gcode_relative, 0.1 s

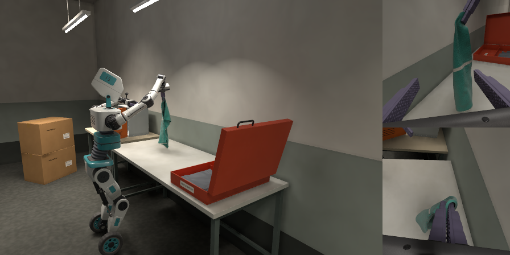R 584 -29 1334, 33 54 -77, 94 -26 22, 3. L 471 236 1245, 65 -72 -24, -74 -67 0, 115. Base. Camera -468 -2170 1512, 53 83 -19, 84 -54 1

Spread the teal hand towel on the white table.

T1 G91 G1 X-5.1 Y-1.4 Z-1.1 A-2.5 B-0.8 C1.1 S0.4
